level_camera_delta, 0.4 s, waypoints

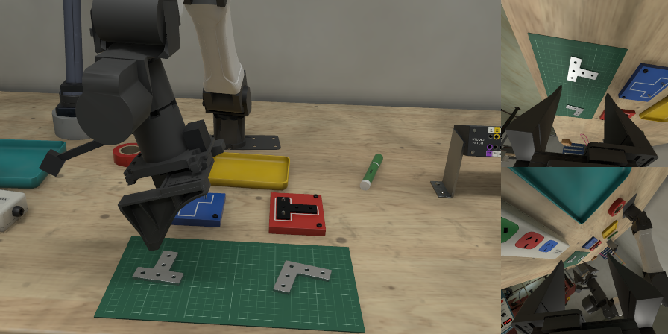R -410 302 703, 82 56 8, 26 -50 83, 75. L -103 347 540, 30 95 -3, 11 -1 99, 75. Camera 1231, 1 44 90, 100 -2 0

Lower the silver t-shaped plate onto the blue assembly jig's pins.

R500500500 L500507499502505495500
